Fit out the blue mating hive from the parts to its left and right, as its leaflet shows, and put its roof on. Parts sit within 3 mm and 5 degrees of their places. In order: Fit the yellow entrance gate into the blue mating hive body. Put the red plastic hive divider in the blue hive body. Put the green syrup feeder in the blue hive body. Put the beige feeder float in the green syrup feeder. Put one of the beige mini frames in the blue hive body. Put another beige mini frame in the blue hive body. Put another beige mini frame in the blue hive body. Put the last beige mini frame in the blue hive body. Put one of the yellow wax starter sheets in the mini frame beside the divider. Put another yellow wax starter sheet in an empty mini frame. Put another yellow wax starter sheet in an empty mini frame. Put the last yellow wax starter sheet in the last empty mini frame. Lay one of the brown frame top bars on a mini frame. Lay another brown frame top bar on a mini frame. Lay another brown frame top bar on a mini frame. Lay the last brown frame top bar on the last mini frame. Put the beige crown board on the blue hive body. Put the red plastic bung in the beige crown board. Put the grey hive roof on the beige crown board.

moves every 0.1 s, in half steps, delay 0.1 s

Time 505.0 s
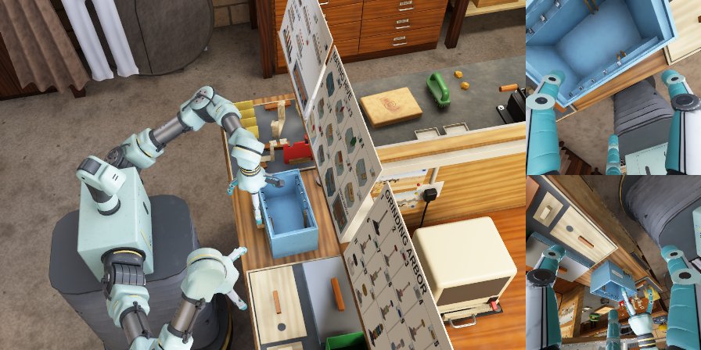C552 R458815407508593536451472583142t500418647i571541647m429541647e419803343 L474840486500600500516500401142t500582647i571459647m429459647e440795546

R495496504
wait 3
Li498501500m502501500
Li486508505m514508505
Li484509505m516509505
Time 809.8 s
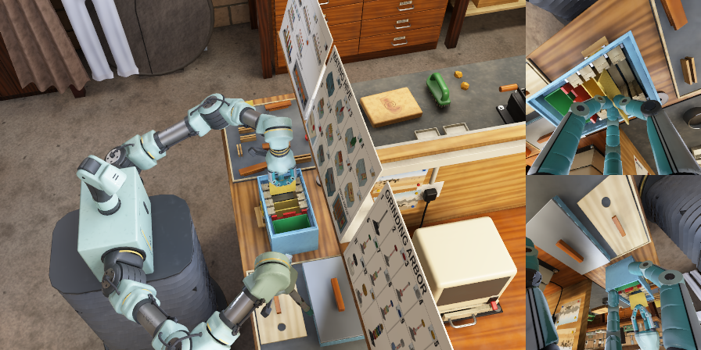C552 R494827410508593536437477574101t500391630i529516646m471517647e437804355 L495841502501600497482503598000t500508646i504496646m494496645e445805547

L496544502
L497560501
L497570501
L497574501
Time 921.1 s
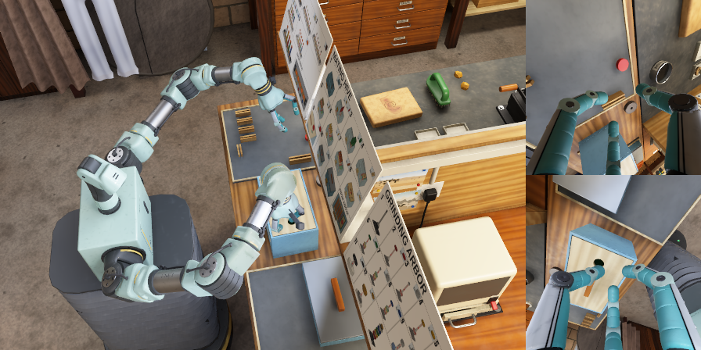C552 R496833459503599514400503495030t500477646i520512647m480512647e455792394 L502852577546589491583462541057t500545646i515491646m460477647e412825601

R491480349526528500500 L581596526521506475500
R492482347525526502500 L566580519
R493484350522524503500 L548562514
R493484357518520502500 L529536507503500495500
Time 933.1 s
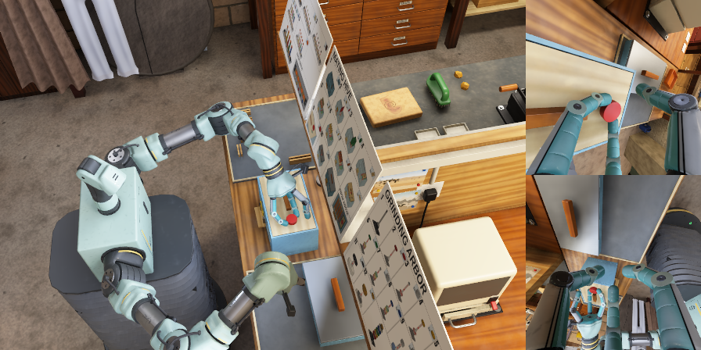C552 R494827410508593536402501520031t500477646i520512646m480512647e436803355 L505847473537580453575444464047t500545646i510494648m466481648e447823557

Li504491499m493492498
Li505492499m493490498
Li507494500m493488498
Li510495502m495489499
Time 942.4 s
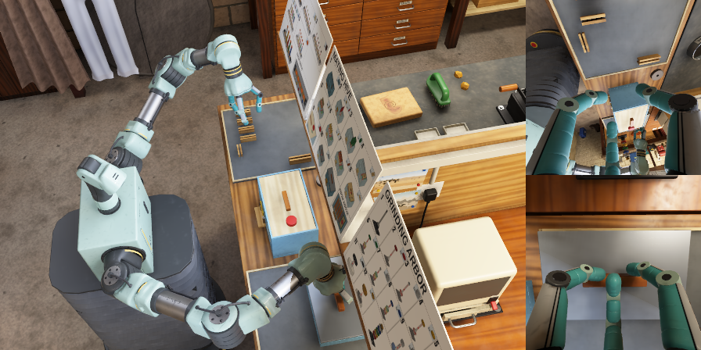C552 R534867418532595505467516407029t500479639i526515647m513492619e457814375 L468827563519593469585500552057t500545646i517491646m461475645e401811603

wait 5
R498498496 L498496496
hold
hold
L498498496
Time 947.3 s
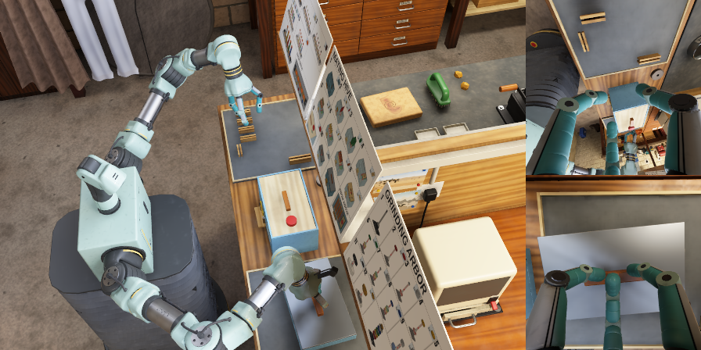C552 R517865415532595505467516407028t500479638i526515647m513492620e448813362 L468827562519593469585500552057t500545646i517491646m461475645e402811603

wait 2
Rm493505510
Rm490507512
Rm489507512
Rm488507511
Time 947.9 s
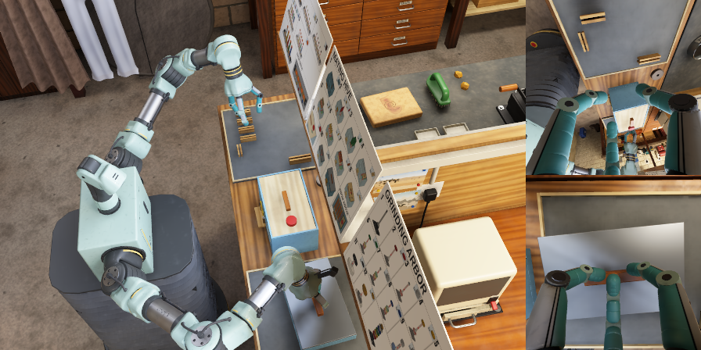C552 R517865415532595505467516407023t500479638i526515647m507496629e448813362 L468827562519593469585500552057t500545646i517491646m461475645e402811603

Rm487507510
Rm486508509
Rm486508508
Rt500499502m486508507
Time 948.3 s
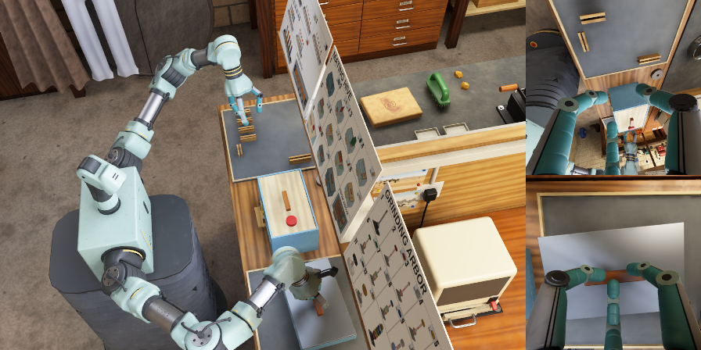C552 R517865415532595505467516407024t500479639i526515647m492504640e448813362 L468827562519593469585500552057t500545646i517491646m461475645e402811603

Rt500497504m487508505
Rt500491507m486508504
Rt500492506m485509505
Rm484509505
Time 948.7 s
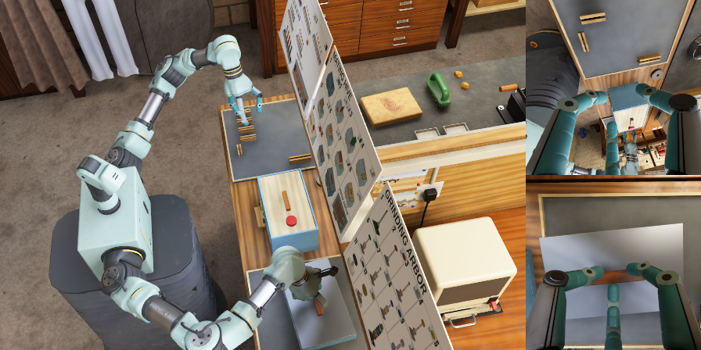C552 R517865415532595505467516407037t500474644i526515647m481511645e448813362 L468827562519593469585500552057t500545646i517491646m461475645e402811603

Rm491505502
Rm499501499
Rm503498499
R496496499500504500500
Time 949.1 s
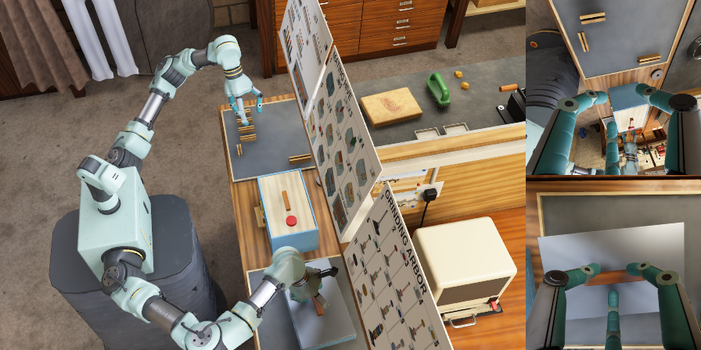C552 R517865415532595505467516407047t500470646i526515647m471517647e448813362 L468827562519593469585500552057t500545646i517491646m461475645e402811603

R496494499501510503500
R496494499501520506500
R496494499503526509500
R496494499503532509500
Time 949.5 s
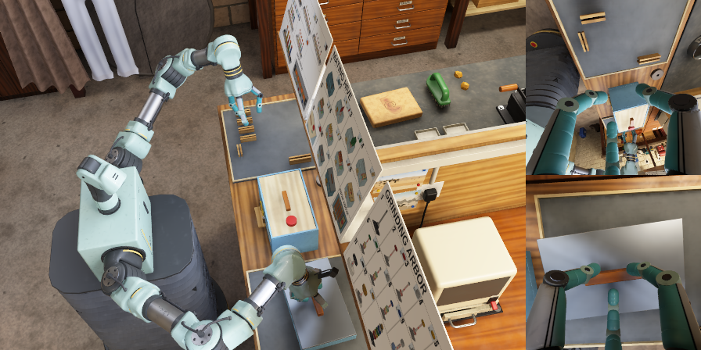C552 R517865415531595504461516409045t500470647i526515647m473515647e448812363 L468827562519593469585500552057t500545646i517491646m461475645e402811603

R496494499505534510500e512486522
R496494499505534510500
R496494499505534510500
R496494499503534509500
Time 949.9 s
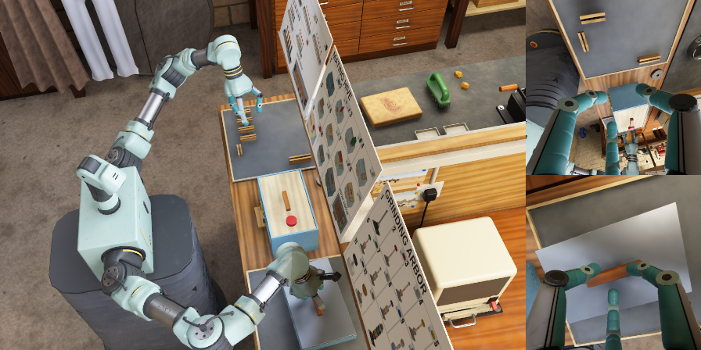C552 R516864415526597501445516418045t500470647i526515647m474515647e449811365 L468827562519593469585500552057t500545646i517491646m461475645e402811603

R497496498503534509500
R497496498502534511500
R497496498504534512500
R496496499504534512500
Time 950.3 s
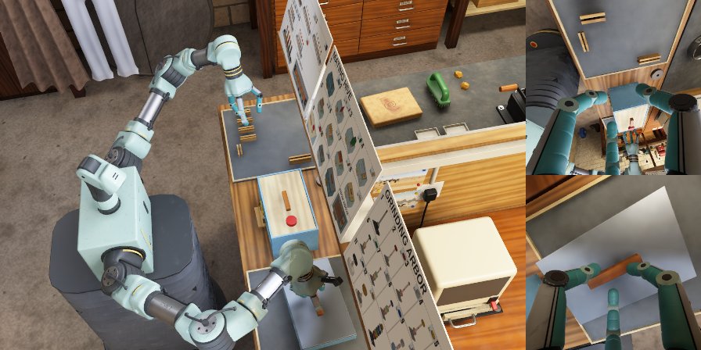C552 R516864415520598499431514429045t500470647i526515647m474515647e451809368 L468827562519593469585500552057t500545646i517491646m461475645e402811603

R497496498503534509500
R496498499503532509500
R497498498503532509500
R498498499503532509500
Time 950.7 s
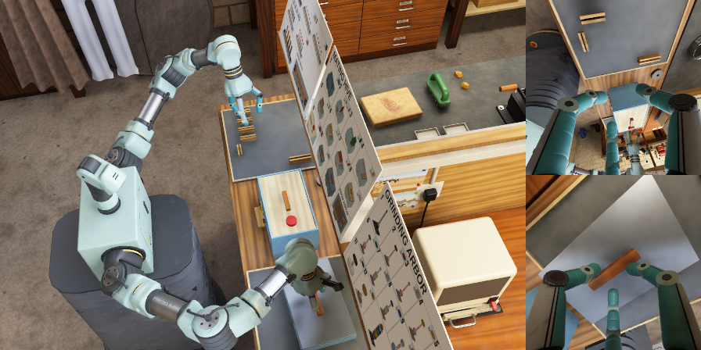C552 R515864414515599498418511443045t500470647i526515647m474515647e452809370 L468827562519593469585500552057t500545646i517491646m461475645e402811603

R498498499503532509500
R497500501503530509500
R497500501503530509500
R500500500503530509500
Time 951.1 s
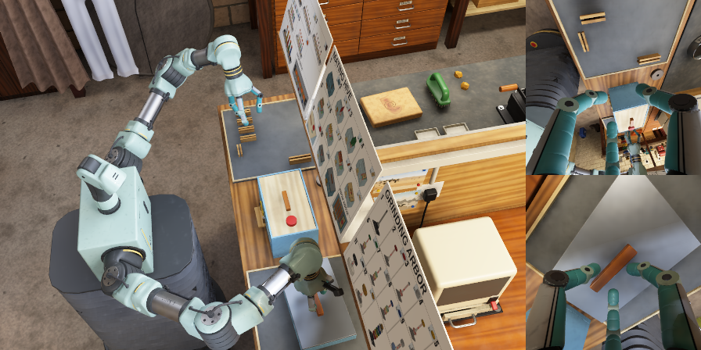C552 R515864414509600498410507458045t500470647i526515647m474515647e454809372 L468827562519593469585500552057t500545646i517491646m461475645e402811603

R500500500503532509500
R500502500503530509500
R500502500503530509500
R500502500505526508500
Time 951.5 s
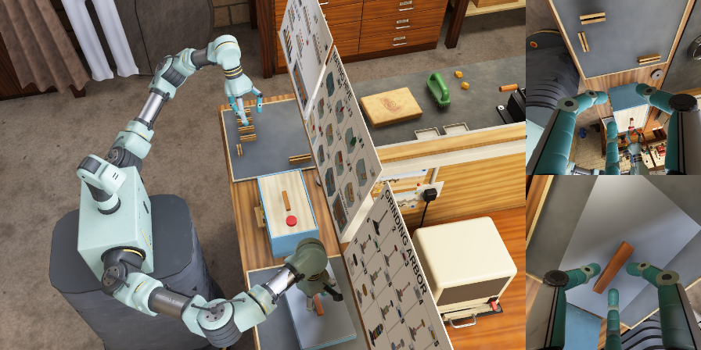C552 R515865415504600499404503473045t500470647i526515647m474515647e455809374 L468827562519593469585500552057t500545646i517491646m461475645e402811603

R500502500503522507500
hold
hold
hold
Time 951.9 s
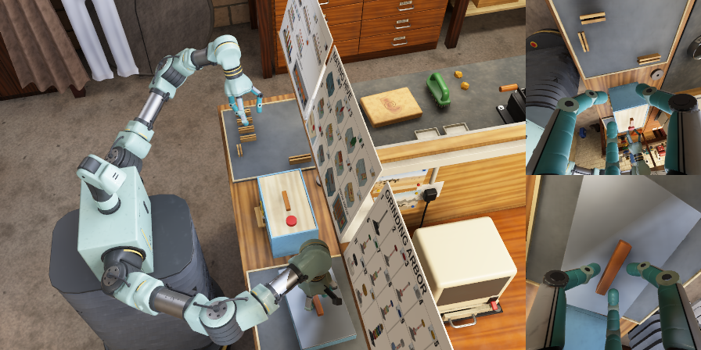C552 R516865415500600500401500484045t500470647i526515647m474515647e456810376 L468827562519593469585500552057t500545646i517491646m461475645e402811603

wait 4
R497502498501496498500
R498504496501492498500
R499508494501488498500
R499510494500486500500
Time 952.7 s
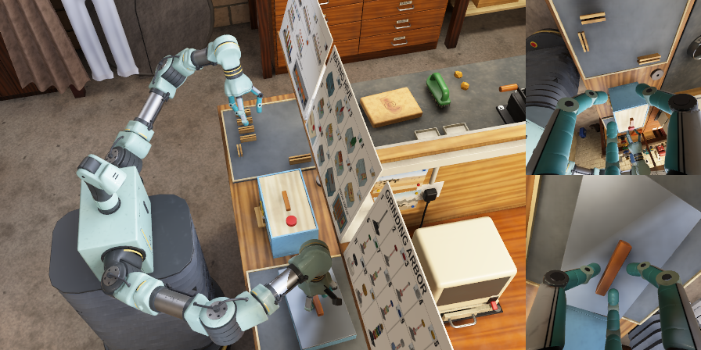C552 R516866415500600500401500483045t500470647i526515647m474515647e456810376 L468827562519593469585500552057t500545646i517491646m461475645e402811603

R498516496500488500500
R497520498500490500500
R497516498
hold
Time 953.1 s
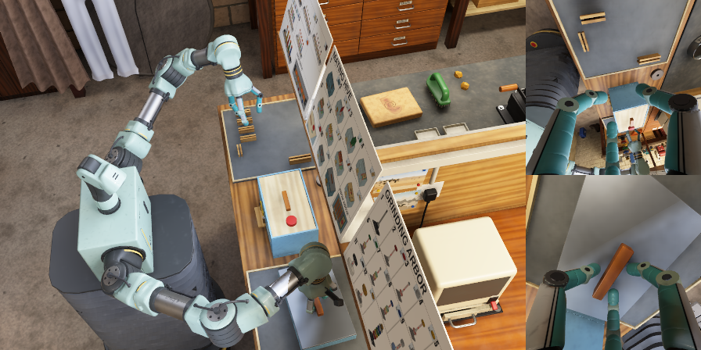C552 R516868414500600500403500476045t500470647i526515647m474515647e456812375 L468827562519593469585500552057t500545646i517491646m461475645e402811603

hold
hold
hold
Rt500508500i493496500m508495500
Rt500512500i490494500m511494500
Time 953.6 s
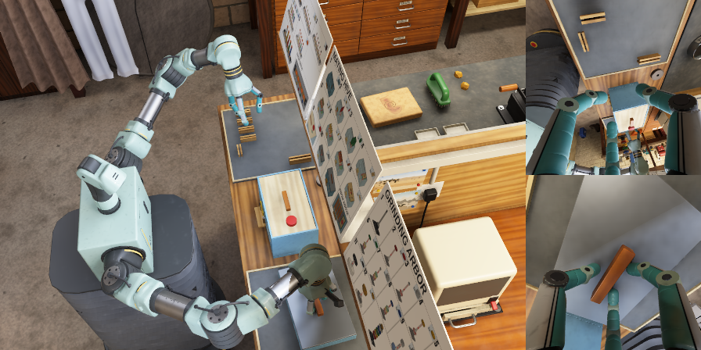C552 R516869414500600500403500475044t500470647i526515647m474515647e456812374 L468827562519593469585500552057t500545646i517491646m461475645e402811603

Rt500512500i490494500m511493499
Rt500502499i496498499m505498498
Rt500510495i487492493m514492492
Rt500520489i477486484m523485484
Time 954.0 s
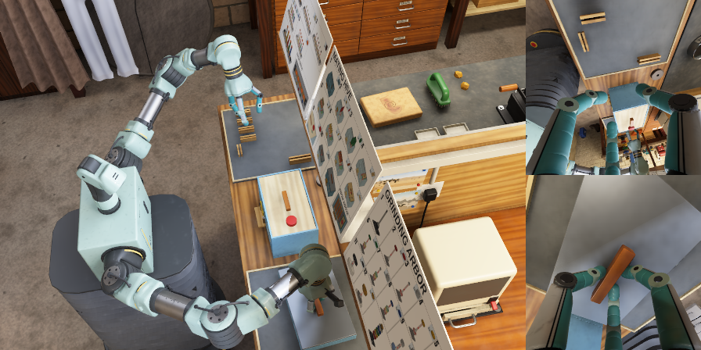C552 R516869414500600500403500475025t500479647i517511647m483511646e456812374 L468827562519593469585500552057t500545646i517491646m461475645e402811603

R498498499t500526485i472483479m527482479
Rt500526485i481484485m518483485
R496490499t500528484i487484489m514483488
R494474498i488483490m513482489
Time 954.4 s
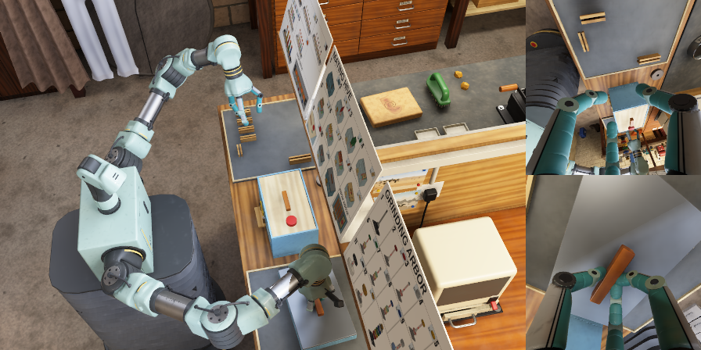C552 R516870414500600500403500475011t500480646i506508641m494508641e456813374 L468827562519593469585500552057t500545646i517491646m461475645e402811603

R486450500t500527485
R474420500t500526485i489482489m512481488
R461392501
R450372503498502499500
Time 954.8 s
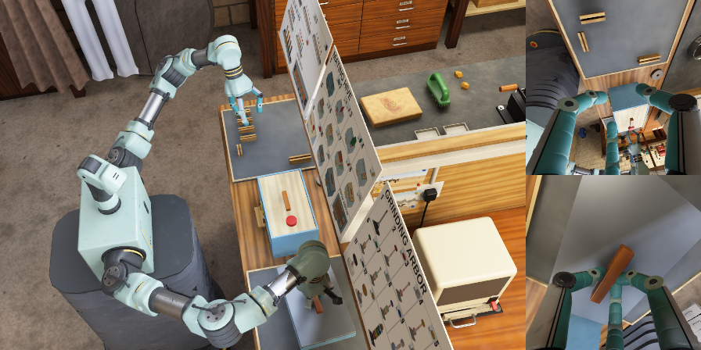C552 R514863414500600500403500475010t500480646i506508642m495508642e455810374 L468827562519593469585500552057t500545646i517491646m461475645e402811603

R449364509t500527484i490482488m510481488
R450362518
R458370532500502500500i491481489m509480489
R466384549
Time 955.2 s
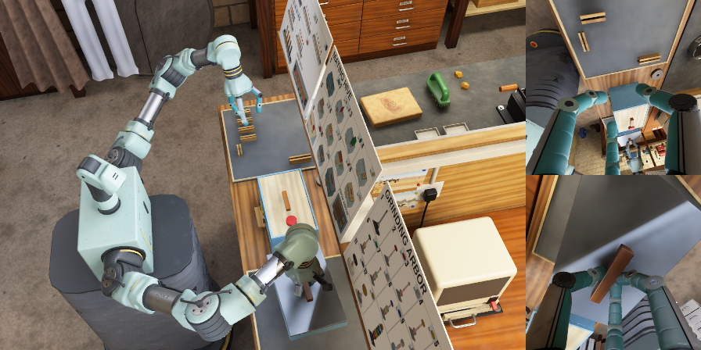C552 R507843415501600500403501476010t500480646i506507642m494507642e450799375 L468827562519593469585500552057t500545646i517491646m461475645e402811603

R472406572500504500500t500528483i493481490m508480489
R476426599
R479446620500504500500i494481491m507480490
R479462634
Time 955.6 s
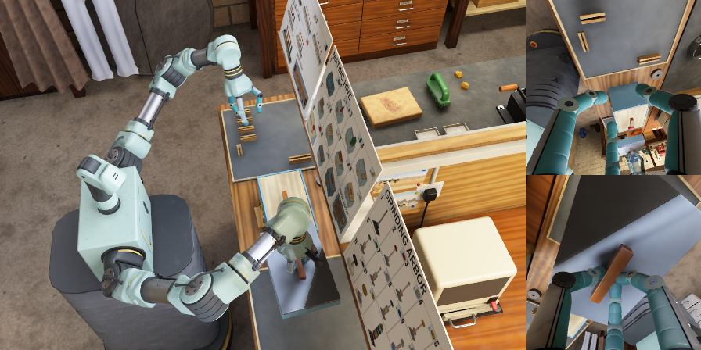C552 R503829426501600500403501478010t500479646i506507642m494507642e448789383 L468827562519593469585500552057t500545646i517491646m461475645e402811603

R479476642500504500500t500529483i495480491m505479491
R478486643
R480494644500504500500t500529482i496480491m504479491
R480498644
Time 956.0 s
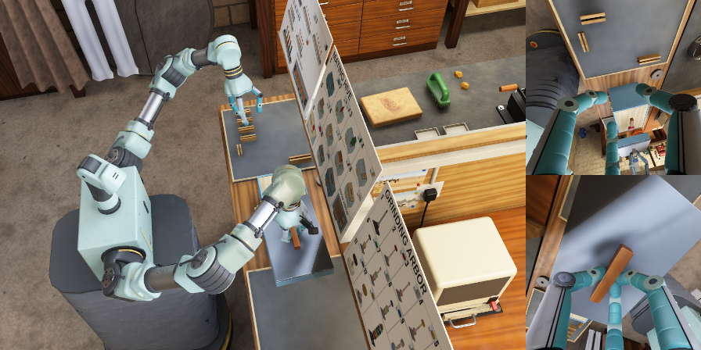C552 R500825448501600499402500479010t500479646i506507642m494507642e451785398 L468827562519593469585500552057t500545646i517491646m461475645e402811603

R483506644502504501500i497480492
R484512642
R485520636
R486528627
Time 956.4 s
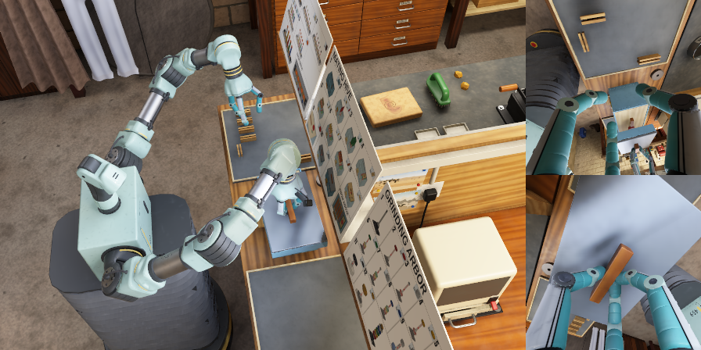C552 R498827470500600499402500481010t500479646i507507642m494507642e454785415 L468827562519593469585500552057t500545646i517491646m461475645e402811603

R488532607
R489532579t500530481m503479492
R493526548
L498496496
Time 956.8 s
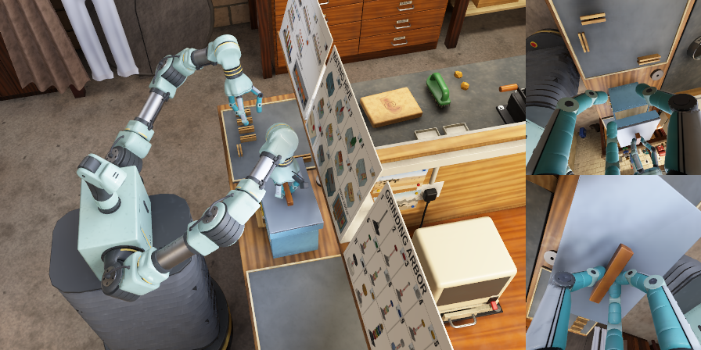C552 R497832487500600499402500481010t500479646i507506642m494507642e456789431 L468827563519593469585500552057t500545646i517491646m461475645e402811603

R496506507
hold
hold
hold
hold
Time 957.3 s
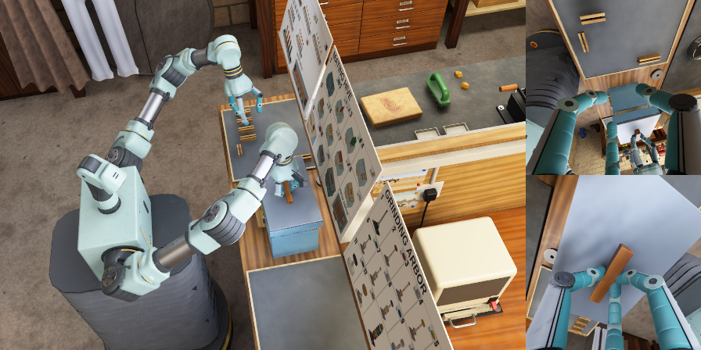C552 R497834489500600500402500481010t500479646i507506642m494506642e456790433 L468827562519593469585500552057t500545646i517491646m461475645e402811603

hold
Rt500531480i498481493m503480492
hold
hold
R496496495
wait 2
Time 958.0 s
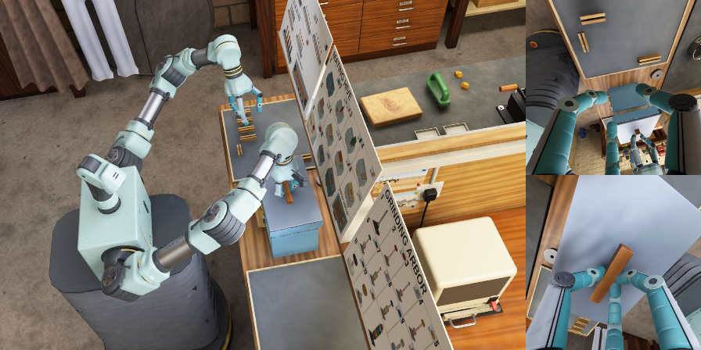C552 R497834489500600500402500481010t500479646i507507642m494507642e456790433 L468827562519593469585500552057t500545646i517491646m461475645e402811603

hold
R496500495501502498500
R493506496
R493510496503504499500
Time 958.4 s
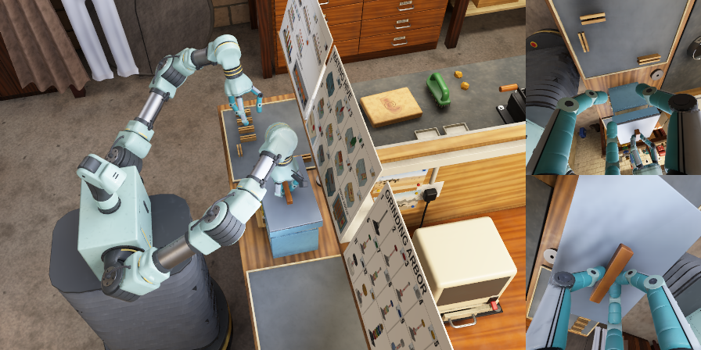C552 R497834489500600500402500482010t500479646i507507642m494507642e456790433 L468827563519593469585500552057t500545646i517491646m461475645e402811603

R493512496
hold
hold
hold
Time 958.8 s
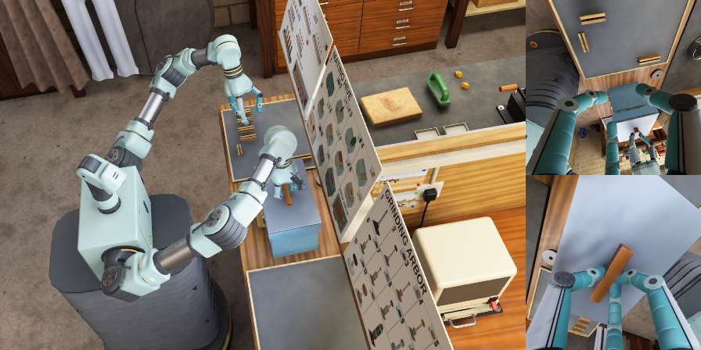C552 R496836489500600501401500483010t500479646i507507642m494507642e457791430 L468827562519593469585500552057t500545646i517491646m461475645e402811603

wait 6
R497498498
R498500499498500499500
R498508499
R498516499
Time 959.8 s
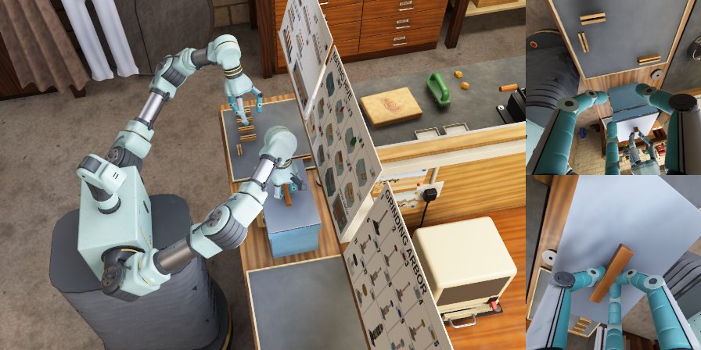C552 R496836489500600501401500483010t500479646i507507642m494507642e457792430 L468827562519593469585500552057t500545646i517491646m461475645e402811603

R497522498
R498524496
R496516495
hold
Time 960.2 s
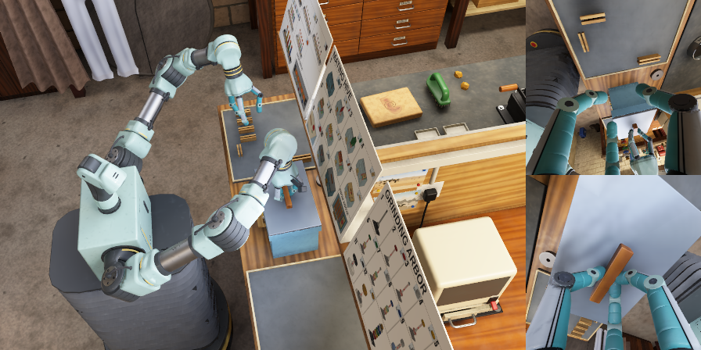C552 R496840489500600500401500483010t500479646i507507642m494507642e458793430 L468827563519593469585500552057t500545646i517491646m461475645e402811603

hold
R497498498
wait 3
R497498498t500517492i498491497m502490497
Rt500501500i499500500m501500500
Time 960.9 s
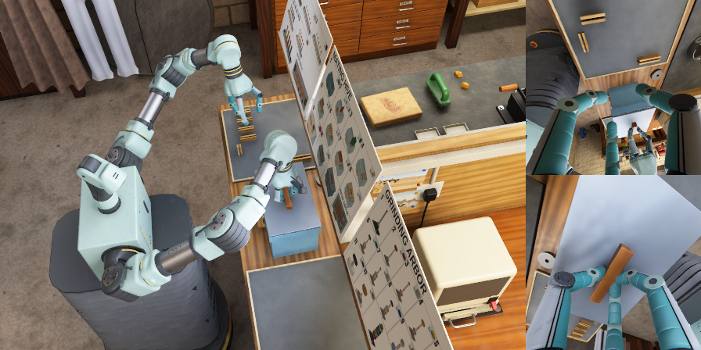C552 R496841489500600500401500483010t500479646i507507642m494507642e459794429 L468827562519593469585500552057t500545646i517491646m461475645e402811603

Rt500498500i501501500m499501500
Rt500497500i503501500m497501500
Rt500497499i504501500m496501500
Rt500493499i512505501m487506501
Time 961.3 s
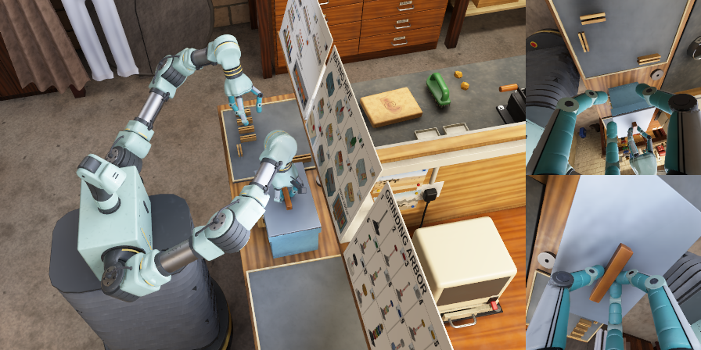C552 R496841489500600500401500483015t500476647i508508643m493508643e459794429 L468827562519593469585500552057t500545646i517491646m461475645e402811603

Rt500484500i521510503m475511503
Rt500479500i526513503m473513503
Rt500486501
Ri513506501m489506501
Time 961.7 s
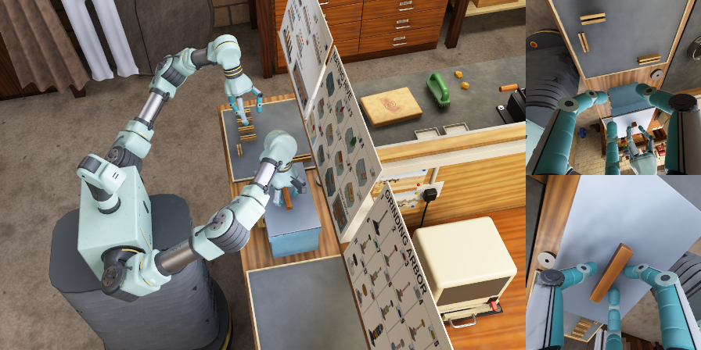C552 R496841489500600500401500483051t500462646i526516645m473517646e459794429 L468827563519593469585500552057t500545646i517491646m461475645e402811603

Ri506503501m495502501
hold
R498490496m498500500
R498476496
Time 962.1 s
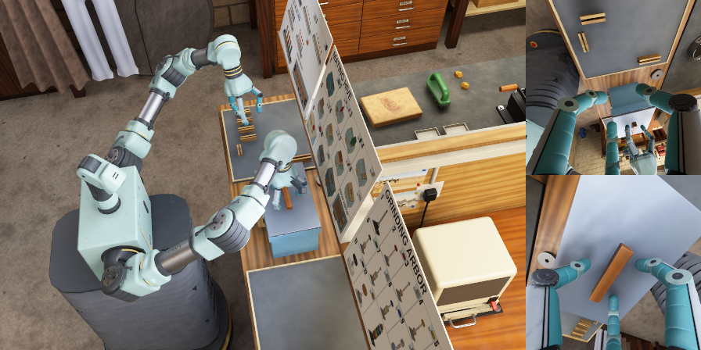C552 R496841489500600500401500483073t500455647i538522647m462522647e459794429 L468827562519593469585500552057t500545646i517491646m461475645e402811603

R497460493
R497450486
R496448466502500501500
R497452436504500501500
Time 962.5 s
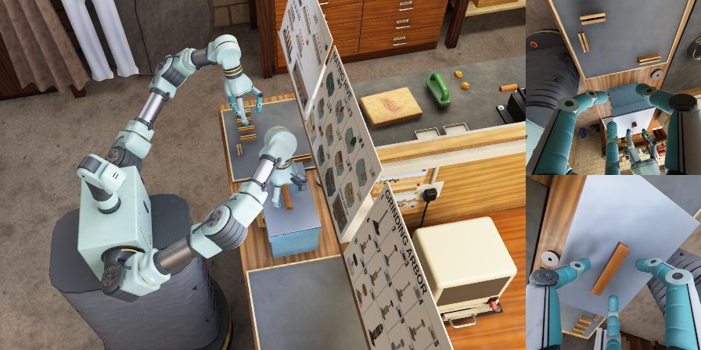C552 R496836488500600500401500483074t500455647i538522647m461522647e458792430 L468827563519593469585500552057t500545646i517491646m461475645e402811603

R497462402507504500500
R495470375513506499500
R493478360518510498500
R492484351521512497500
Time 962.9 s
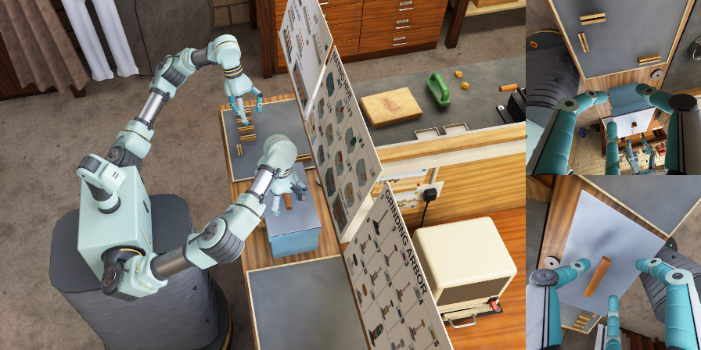C552 R496830475501600504401501485074t500455647i538522647m461522647e456788419 L468827562519593469585500552057t500545646i517491646m461475645e402811602

R493488350524514496500
R493490350525514497500e477544334
R493492350527514499500
R493494350528514497500
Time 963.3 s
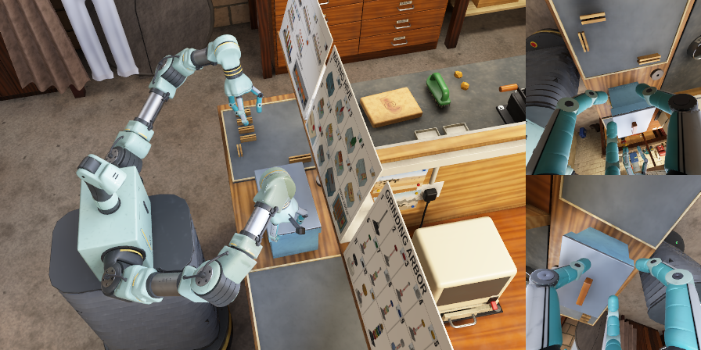C552 R495828452503599517400505492074t500455647i538522647m461522647e454791392 L468827562519593469585500552057t500545646i517491646m461475645e402811603

R494494348527514499500
R494496348525514497500
R495494354520512499500
R494496362516508498500
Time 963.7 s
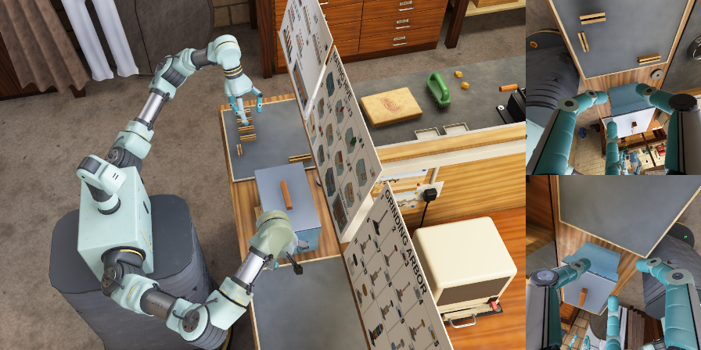C552 R495828430506595530400507500074t500455647i538522647m461522647e446800369 L468827562519593469585500552057t500545646i517491646m461475645e402811603

R495496382510506499500
R497496410
R496496440
R497496467
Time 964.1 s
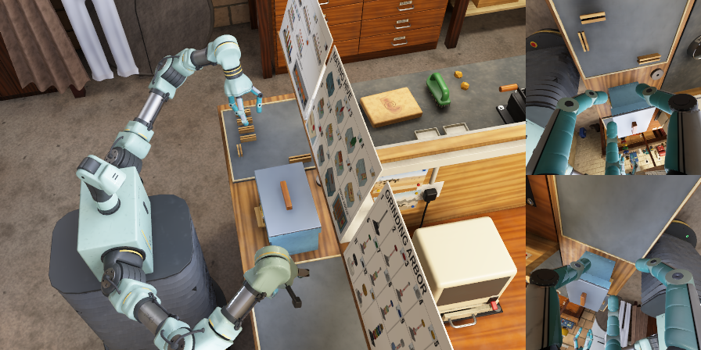C552 R494827412508593536400507504074t500455647i538522647m461522647e438805356 L468827562519593469585500552057t500545646i517491646m461475645e402811603

hold
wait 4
R497498501
hold
hold
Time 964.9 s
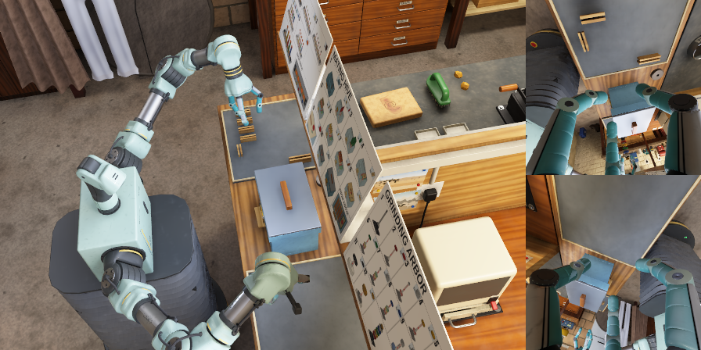C552 R494827409508593536400507504074t500455647i538522647m461522647e437805355 L468827562519593469585500552057t500545646i517491646m461475645e402811602

hold
R497498501
R498498503
hold
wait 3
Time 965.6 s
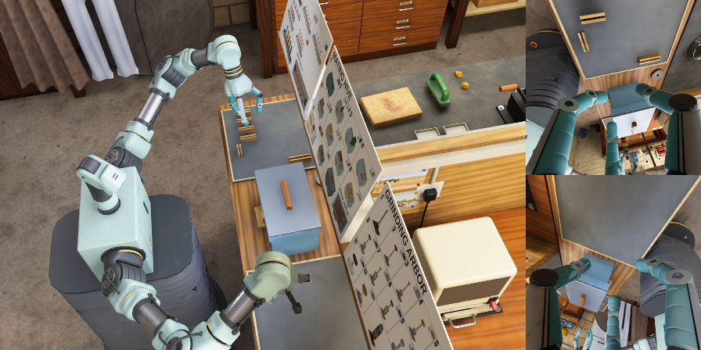C552 R494827410508593536400507504074t500455647i538522647m461522647e437805355 L468827562519593469585500552057t500545646i517491646m461475645e402811603

hold
hold
hold
hold
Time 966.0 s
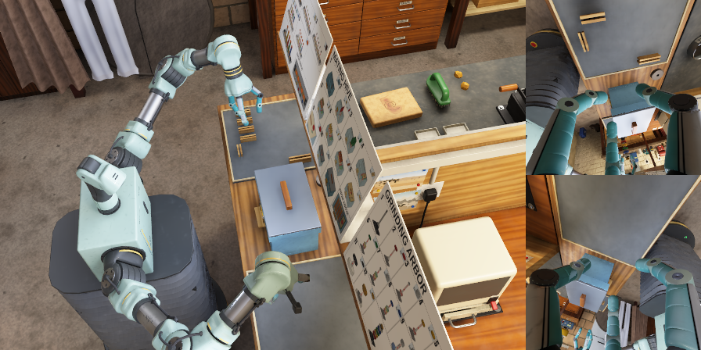C552 R494827410508593536400507504074t500455647i538522647m461522647e437805355 L468827562519593469585500552057t500545646i517491646m461475645e402811603

hold
hold
hold
hold
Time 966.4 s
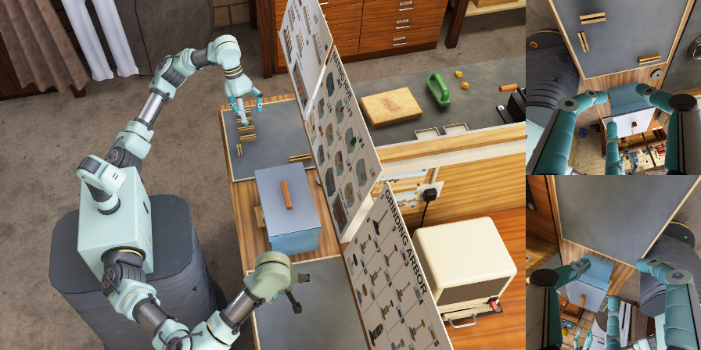C552 R494827410508593536400507504074t500455647i538522647m461522647e437805355 L468827562519593469585500552057t500545646i517491646m461475645e402811603

done
